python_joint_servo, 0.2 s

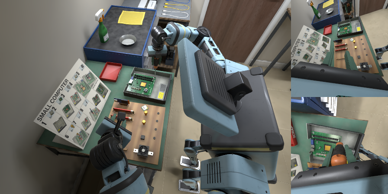R joints 133 70 -86 108 -81 104 109, 457 -394 167, 3 -1 -100, -94 -34 -2, 33. L joints -38 129 92 96 -44 61 -69, 528 133 326, 16 -80 -59, -87 17 -47, 35. Torso joints 381. Base. Camera 365 416 911, 11 -57 -81, -98 -20 0
right.servo_j([2.319, 1.226, -1.495, 1.881, -1.420, 1.823, 1.904])
right.gripper.move(0.033)
left.servo_j([-0.660, 2.243, 1.602, 1.681, -0.774, 1.070, -1.208])
left.gripper.move(0.035)
torso.move(0.381)
base.move(0.000, 0.000, 0.000)

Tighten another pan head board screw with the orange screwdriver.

right.servo_j([2.303, 1.223, -1.486, 1.883, -1.436, 1.825, 2.421])
right.gripper.move(0.000)
left.servo_j([-0.661, 2.245, 1.601, 1.679, -0.774, 1.070, -1.209])
